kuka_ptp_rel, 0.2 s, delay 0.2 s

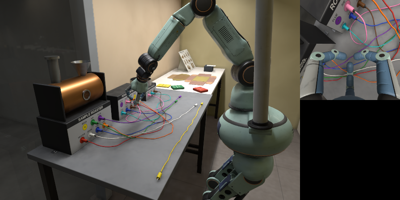R joints -21 25 110 129 -25 59, 526 131 156, 42 -14 -89, -90 -13 -41, 20, tips 0 -18 133, 16 9 132, -16 9 132. Torso joints 287. Base. Camera 4 1033 534, 40 -85 -34, -91 -42 -1

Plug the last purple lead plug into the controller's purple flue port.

PTP_REL {A1 4.75, A2 -0.41, A3 0.99, A4 2.88, A5 -0.29, A6 -7.93}
GRIP(19.9)
